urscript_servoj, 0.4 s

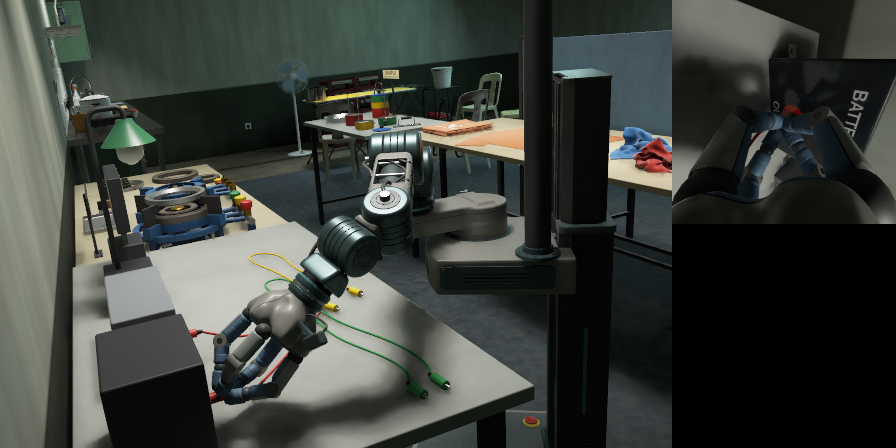R joints -28 -64 64 49 45 24 66, 405 707 60, 64 46 -62, 77 -32 55, 4, tips 0 -13 155, 8 0 153, 0 10 154, -16 0 155. Torso joints 541. Base. Camera 62 1387 502, 23 -93 -29, -97 -21 -10
servoj([-0.4945, -1.1126, 1.1210, 0.8598, 0.7889, 0.4107, 1.1576])
rq_move(249)
set_thumb([0.000, -0.013, 0.155])
set_index([0.008, 0.000, 0.153])
set_middle([0.000, 0.010, 0.154])
set_ring([-0.016, 0.000, 0.155])
set_torso([0.541])
set_base([0.000, 0.000, 0.0000])

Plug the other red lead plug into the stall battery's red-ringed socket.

servoj([-0.4936, -1.1234, 1.1213, 0.8680, 0.8053, 0.4015, 1.1695])
rq_move(255)
set_thumb([0.000, 0.002, 0.147])
set_index([-0.010, 0.000, 0.141])
set_middle([0.000, -0.012, 0.140])
set_ring([0.005, 0.000, 0.142])
set_base([0.000, 0.000, -0.0015])
